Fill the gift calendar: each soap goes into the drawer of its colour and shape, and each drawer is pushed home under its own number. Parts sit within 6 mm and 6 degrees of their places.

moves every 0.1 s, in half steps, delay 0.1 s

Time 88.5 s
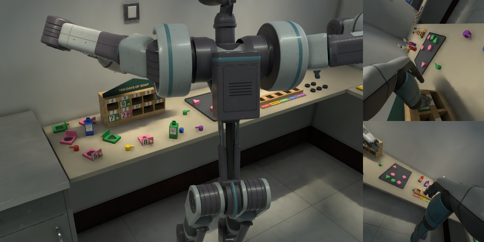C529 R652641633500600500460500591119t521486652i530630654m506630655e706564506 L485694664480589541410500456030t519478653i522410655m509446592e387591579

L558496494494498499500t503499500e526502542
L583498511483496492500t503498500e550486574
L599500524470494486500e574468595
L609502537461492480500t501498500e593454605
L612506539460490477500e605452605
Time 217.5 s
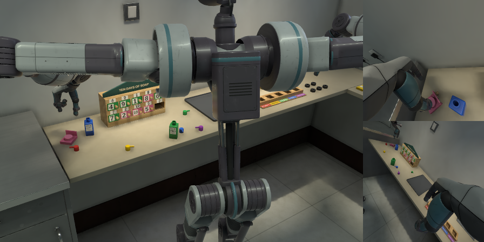C529 R652641632500600500415500552045t521513653i521602655m509554593e710575516 L374688603501600500594499466044t522486653i522398655m509445592e373584490

L502598502500476502500
L502570498
L502536498500496500500
L502514498
hold
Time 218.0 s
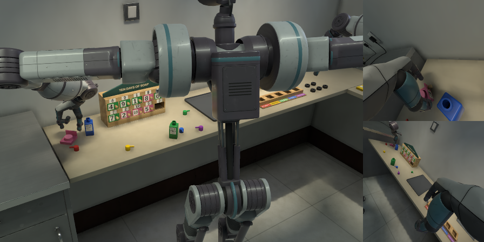C529 R652641632500600500415500552045t521513653i521602655m509554593e710575516 L374707603500600500598500481044t522486653i522398655m509445592e370597501

hold
hold
L500512502
L500524502500500502500
L500538500
L502542500500502502500t500497500i500502500
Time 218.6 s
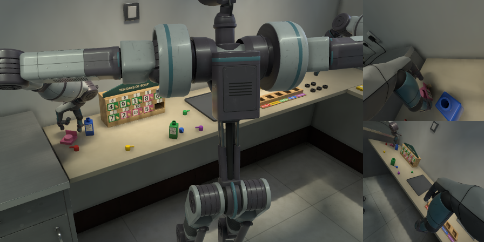C529 R652641632500600500415500552045t521513653i521602655m509554593e710575516 L374710603500600500598500481044t522486653i522398655m509445592e370599502

L502536500t500493500i500505500
L500524500t500490500i500508500
L500512500t500489500i500510500
Lt500499500i500502500
Lt500491499i501510499m500500498
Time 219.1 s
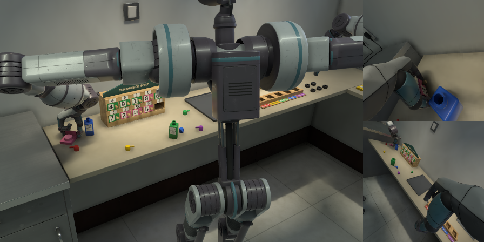C529 R652641632500600500415500552045t521513653i521602655m509554593e710575516 L374718603499600500598501480033t521478653i522405655m509445592e370603505

L500500500t502481496i503520496m500501496
Lt502473494i504527494
Lm500500496
Lt502472494i504528494m500500496
Lm500500496
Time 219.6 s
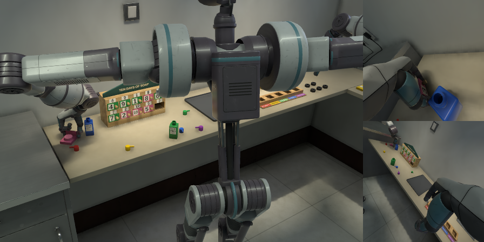C529 R652641632500600500415500552045t521513653i521602655m509554593e710575516 L374718603499600500598501480030t521477653i522407654m509446588e370603505

Lm500500496
Lm500500496
L500496500
L500482500m500500496
L504466499
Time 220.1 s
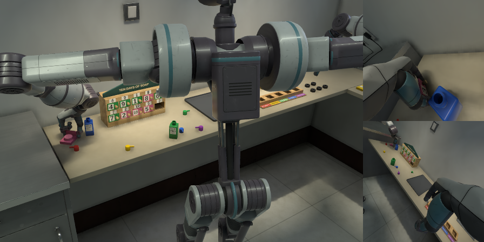C529 R652641632500600500415500552045t521513653i521602655m509554593e710575516 L374717603499600500598501480030t521477653i522407655m509446582e370603505

L516460493
L532464482m500498499
L560478467
L589490455
L609498445500502498500
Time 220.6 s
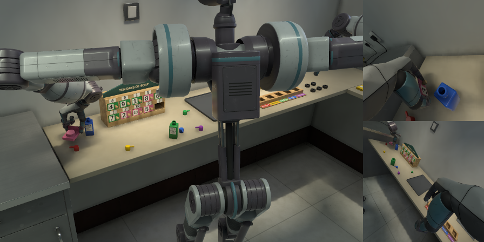C529 R652641632500600500415500552045t521513653i521602655m509554593e710575516 L381709600499600500598501480031t521477653i523407655m509444579e370598501

L616500440
L610502443
L596506450
L566512469498502498500
L534516483t503471494
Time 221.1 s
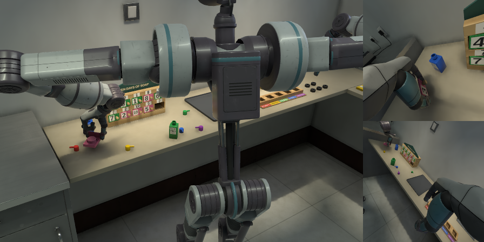C529 R652641632500600500415500552045t521513653i521602655m509554593e710575516 L409709586499600501598501479031t521477653i523407655m509444579e370601502

L511510494
hold
L500500500498500500500
hold
hold
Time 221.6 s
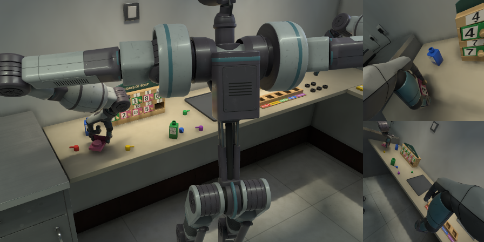C529 R652641632500600500415500552045t521513653i521602655m509554593e710575516 L413711583500600500598500478031t521476653i522407655m509444579e370604504

L500516502496500501500
L500532502491500502500t503479496i502521496
L502534502491500504500t501493499i501507499
L502522502493498503500t500501500i500499500e501522523
L500510500
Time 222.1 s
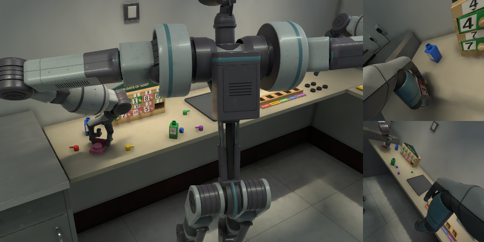C529 R652641632500600500415500552045t521513653i521602655m509554593e710575516 L413717583498600495598501478032t522477653i522406655m509444579e370610508

Lt499501500
Li500499500
Lt500502500i500498500
L500500502t500507500i500493500m500501504
Lt500509500i500492500m500502508
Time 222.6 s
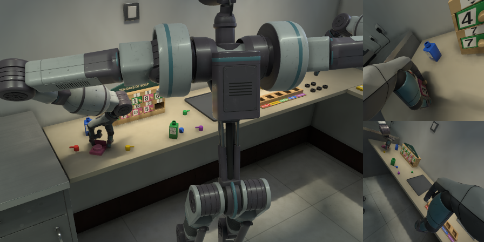C529 R652641632500600500415500552045t521513653i521602655m509554593e710575516 L413717583498600494598500479035t521479653i522404655m509444579e370610508

Lt500506500i499495500m500502509
Li499499500m500501509
L500486500
L500470500m499500504
L492444521t500499500
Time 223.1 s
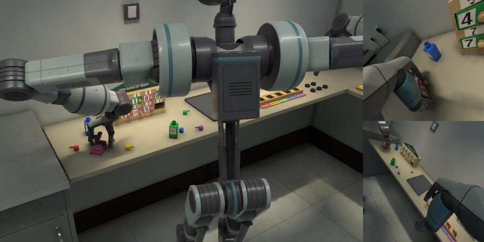C529 R652641632500600500415500552045t521513653i521602655m509554593e710575516 L413717584498600494598500479045t521487653i521397655m509446591e370609508

L483420545
L477404571500504500500
L483402582500512500500
L483418574500532500500m500500501
L480440557502554498500
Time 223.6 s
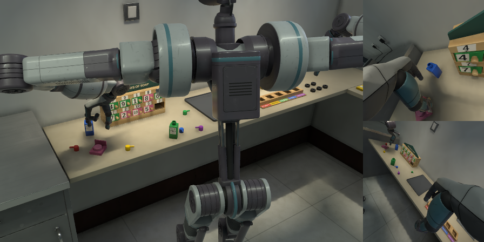C529 R652641632500600500415500552045t521513653i521602655m509554593e710575516 L409696596498600494597500475044t522486653i521398655m508446592e370604508

L478456536504566499500
L483460523504570499500
L494462511505572497500
L504462503503572495500e519428418
L514462493503572495500
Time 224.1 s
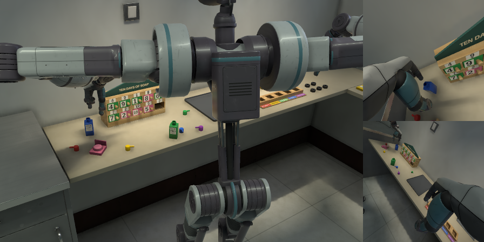C529 R652641632500600500415500552045t521513653i521602655m509554593e710575516 L405683606496600497569500427044t522486653i521398655m508446593e371589494

L523462488503572495500
L529460486503572495500
L531462488501570494500
L528464493501564494500
L522468500501558494500e509460494
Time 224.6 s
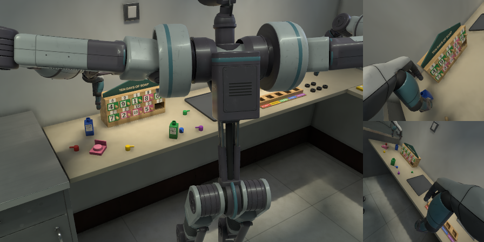C529 R652641632500600500415500552045t521513653i521602655m509554593e710575516 L411673604497600499511500401044t522486653i521398655m508446593e377573480

L520472502501548496500
L518472502501534496500
L516478501499522496500
L508486500
hold
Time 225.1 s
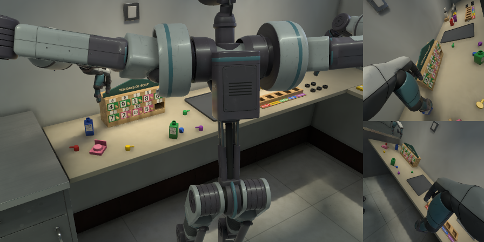C529 R652641633500600500415500552045t521513653i521602655m509554593e710575516 L417665605500600500474500404044t521486653i521398655m508446593e378566480

hold
hold
hold
L502500500
L502502498
L503508495496496499500
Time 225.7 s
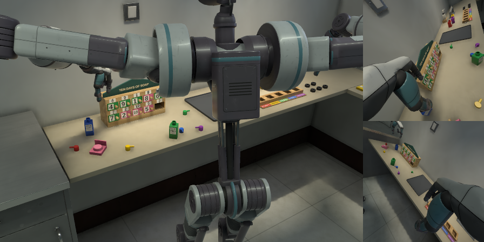C529 R652641632500600500415500552045t521513653i521602655m509554593e710575516 L417664605500600500473500404044t521486653i521398655m508446593e378566480

L504516489493492496500e498512502
L505522485489488496500e496520501
L508526479485484495500e495522503
L511532476481482494500e493526507
L512538470477478493500e491530506
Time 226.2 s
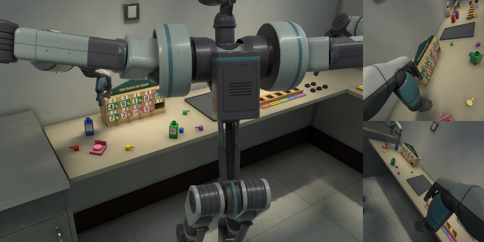C529 R652641632500600500415500552045t521513653i521602655m509554593e710575516 L419670600504599491482492402044t521486653i521398655m508446593e378569480

L512540470475474495500e489534512
L513542468474470499500e489536514
L513544468473466501500e489540516
L511542467473462503500e489542516
L508542469474460505500e488542518
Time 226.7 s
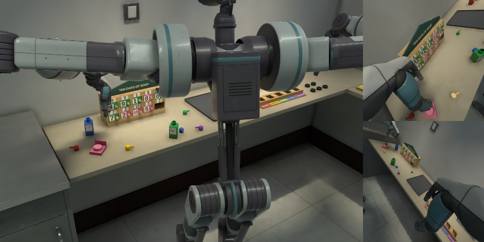C529 R652641632500600500415500552045t521513653i521602655m509554593e710575516 L423680591513595471508470405044t521486653i521398655m508446593e375578483

L506540471476458509500e489542526
L501536474479456514500e490538531
L500532478480456516500e489542533
L496528481483456521500e489540534
L493522486489456524500e490534539
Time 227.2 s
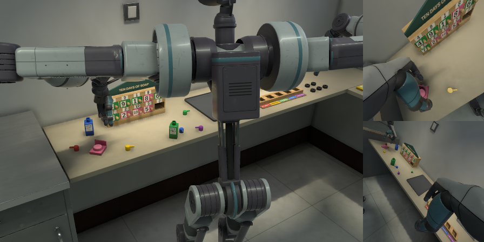C529 R652641632500600500415500552045t521513653i521602655m509554593e710575516 L424690584519589460547456424044t521486653i521398655m508446593e372588489

L490518490492456527500e492528541
L487510493498458528500e494528540
L484506497502460529500
L482502500504462529500
L481494502507466528500
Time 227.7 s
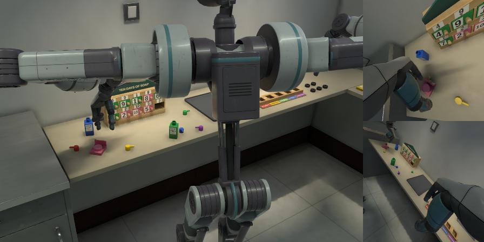C529 R652641632500600500415500552045t521513653i521602655m509554593e710575516 L420693582513592464581469450044t521486653i521398655m508446593e371595498

L483492505509470526500
L485492505509474524500e495514534
L485490505510476522500e497510534
L487488505508480520500e496506528
L489494504507486516500e500510522
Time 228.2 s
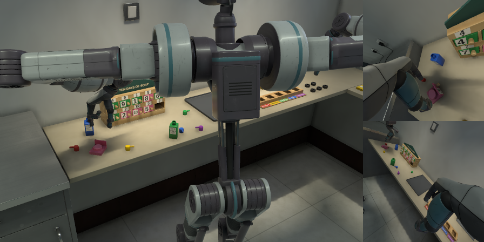C529 R652641632500600500415500552045t521513653i521602655m509554593e710575516 L415691583501597475596492472044t521486653i521398655m508446593e370599506

L493492503506490511500e499504516
L496496501505494507500
L498498502
hold
hold
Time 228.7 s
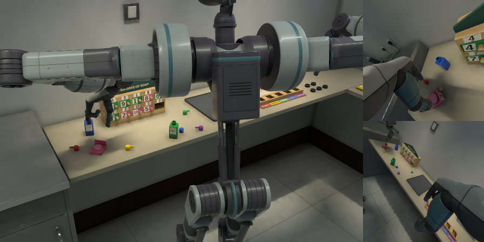C529 R652641632500600500415500552045t521513653i521602655m509554593e710575516 L413690584495598479598500478044t521486653i521398655m508446593e369600509

L500514500
L500534500
L500562500
L500580500
L500570500
